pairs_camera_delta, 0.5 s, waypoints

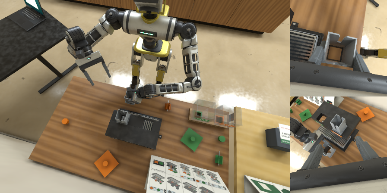R -218 -86 638, 36 83 42, -86 47 -19, 78. L -101 0 860, -60 16 78, 24 -90 37, 56. Base. Camera 933, -1 -39 -92

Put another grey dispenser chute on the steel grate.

R: position x=+0 y=+0 z=+0 | L: position x=+40 y=+18 z=-134 rotation rx=-0.3 ry=-12.2 rz=-29.5 grip=-12 | base forward=+0 left=+0 turn_left=+0.0
